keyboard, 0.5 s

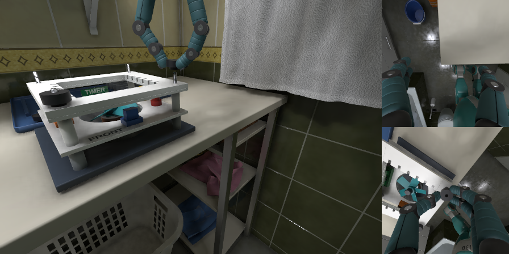R -28 21 289, -1 100 0, 99 1 -16, 15, tips 0 -16 145, 12 16 146, -12 16 146. L -394 -10 -41, 0 100 0, 76 0 64, 126, tips 0 75 145, 12 -74 147, -12 -74 147. Base. Head -40 26. Camera 893, 0 44 90, 100 0 0

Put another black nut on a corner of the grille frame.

R> f10 x15
